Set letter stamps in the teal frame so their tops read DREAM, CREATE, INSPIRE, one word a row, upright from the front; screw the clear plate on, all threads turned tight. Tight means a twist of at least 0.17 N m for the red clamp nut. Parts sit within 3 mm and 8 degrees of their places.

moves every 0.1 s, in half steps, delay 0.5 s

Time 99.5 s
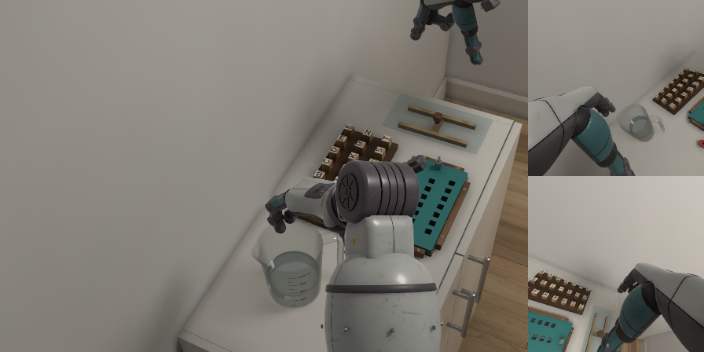C548 R567732531500600500423500564077t522490653i522619656m508554593e680710577 L505738424501600500577499436119t522514652i530370654m506370654e529747311

R469546498501494503500t500510500i500490500 L487494467
R467546496501494503500t500510500i500489500 L484492465
R469548498501496503500t500510500i501489500 L483492462
R469546498501496503500t500510500i501489500 L483492459
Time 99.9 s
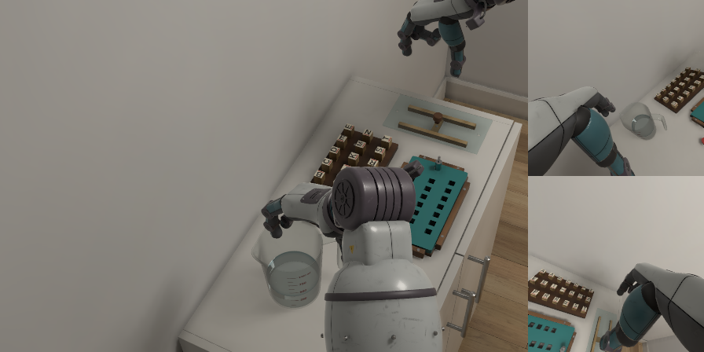C548 R561741530499600500422499562057t522503653i522608655m508554593e675715577 L504738421501600500577499436119t522514652i530370654m506370654e532744307

R469546498501494503500t500510500i501489500e480524498 L482490456
R469546498501494503500t500510500i500495500e483518497 L480490455
R468548499501494503500t500510500i500496500 L480492455e561436460
R468546499502494504500t500503499i500495499m500500499 L479492457
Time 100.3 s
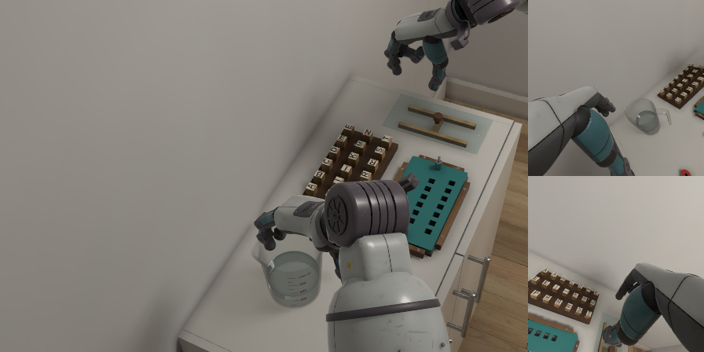C548 R554751530498600501419498559038t522516654i522595655m508554593e672720578 L501737414501600499577499436119t522514652i530370654m506370654e539738298

R469550498502494501500t501513496i503483496m500500497 L479496457
R466544498501496503500t500502500i500500501m501500500e481518496 L479492457
R467546496501496503500t500505499i500498499m501500500 L483492459
R469546498501494503500t501514497i502490496m500500497 L484492460499500502500
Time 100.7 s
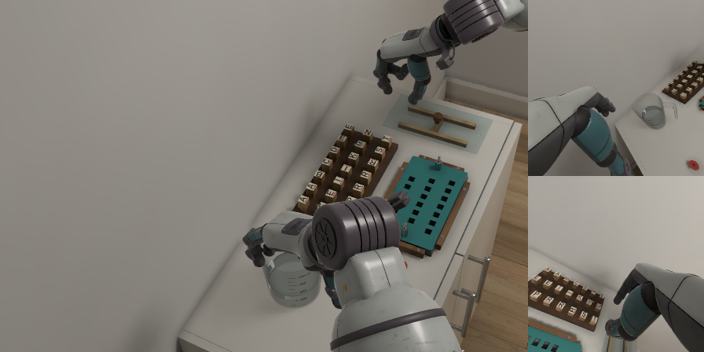C548 R547761529497600501417497556020t521528654i523582655m508554593e667725577 L497735405501600499577499436119t522514652i530370654m506370654e552723287

R468546499501494503500t499498501i499505501m500500501 L484494465
R468548499501494503500 L485496467
R471548499501494503500e483522494 L485494470
R473548498501496503500 L489494472
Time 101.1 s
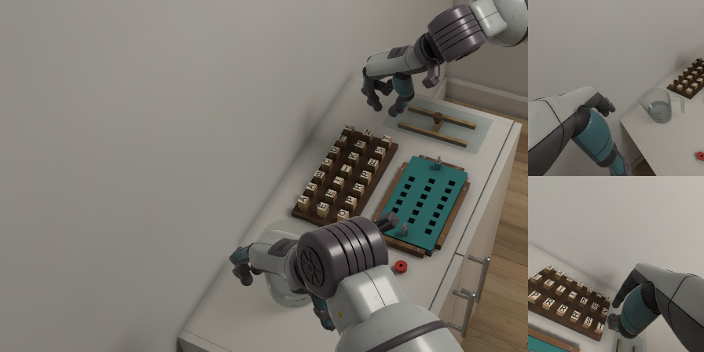C548 R540771529496600502415495552004t522539652i525572653m508554591e663730577 L492734396501600500577499436119t522514652i530370654m506370654e562714282

R482538499 L492496479
R491528499 L493498484
R498520499 L496498488
R500512500 L496498491
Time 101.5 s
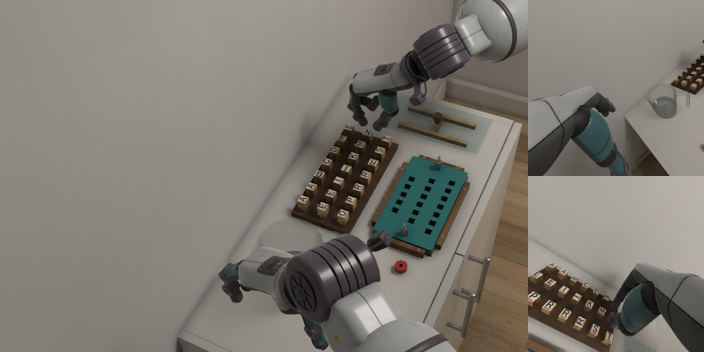C548 R533781529494600502413494548006t521539653i524577654m509554592e659736575 L489732388501600499577499436119t522514652i530370654m506370654e567711279

hold
hold
R500502500
R502508501502498501500
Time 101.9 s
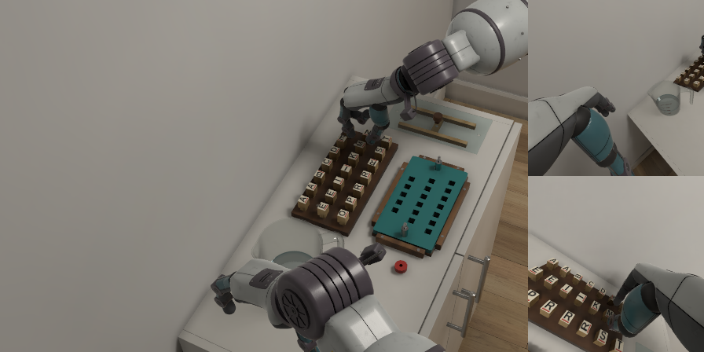C548 R529789529493600502412493547011t521536653i523580655m509554593e656740575 L487731383501600499577499436119t522514652i530370654m506370654e570710278

R502516501
R502522501
R499520502
R499514502
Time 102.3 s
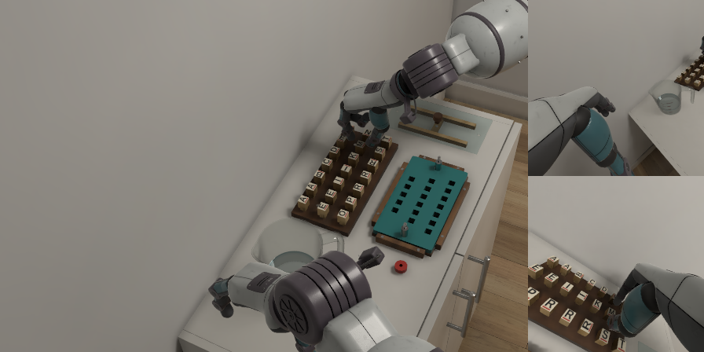C548 R529791528493600502412493547011t521536653i523580655m509554593e656741575 L486731382501600499577499436119t522514652i530370654m506370654e571709277

R500506500e500496500
hold
R500500500
hold
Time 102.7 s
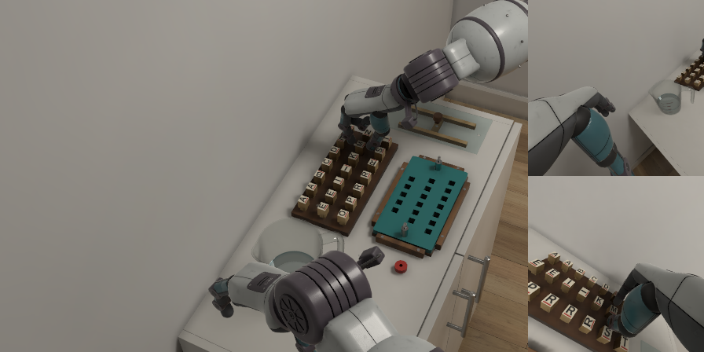C548 R529794529493600503411492546011t521536653i523580655m509554593e657743575 L486731382501600499577499436119t522514652i530370654m506370654e571709277

hold
Rt500502500i500497500
R499498497t501506500i501494500
Ri501494500
